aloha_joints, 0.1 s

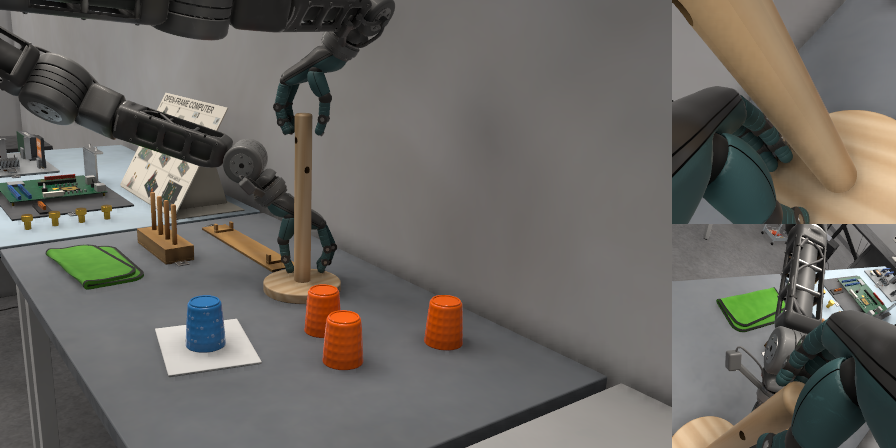R joints 84 7 -77 30 111 -97 -96, 637 -82 1097, 0 -4 -100, -52 86 -3, 44, tips 15 17 124, 21 76 125, 4 76 125, -13 77 122. L joints 54 0 -71 38 50 -35 14, 666 -46 833, -3 -10 -100, -88 47 -2, 42, tips 14 -19 124, 21 -76 126, 4 -76 125, -13 -76 122. Torso joints 453. Base. Camera 7 -1094 1262, 55 79 -27, 82 -56 2
[0.943, -0.001, -1.240, 0.671, 0.879, -0.602, 0.238, 0.43, 0.014, -0.019, 0.124, 0.021, -0.076, 0.126, 0.004, -0.076, 0.125, -0.013, -0.076, 0.122, 1.458, 0.123, -1.338, 0.518, 1.932, -1.694, -1.683, 0.46, 0.015, 0.017, 0.124, 0.021, 0.076, 0.125, 0.004, 0.076, 0.125, -0.013, 0.077, 0.122, 0.453, 0.000, 0.000, 0.000]

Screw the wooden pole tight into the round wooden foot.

[0.914, 0.002, -1.245, 0.655, 0.893, -0.595, 0.222, 0.55, 0.013, -0.013, 0.125, 0.021, -0.076, 0.126, 0.004, -0.086, 0.130, -0.013, -0.076, 0.122, 1.453, 0.133, -1.338, 0.544, 1.931, -1.688, -1.666, 0.28, 0.015, 0.029, 0.124, 0.021, 0.064, 0.125, 0.004, 0.064, 0.125, -0.013, 0.065, 0.122, 0.452, 0.000, 0.000, 0.000]
